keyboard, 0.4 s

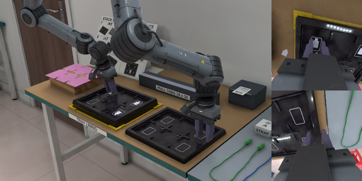R 197 683 1051, 0 100 0, 69 0 -72, 32. L -161 692 1502, 15 98 15, 71 0 -71, 24. Base. Camera 732, -3 42 90, 100 7 0

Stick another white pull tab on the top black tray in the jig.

L> a3 r1 s2 k2 j3
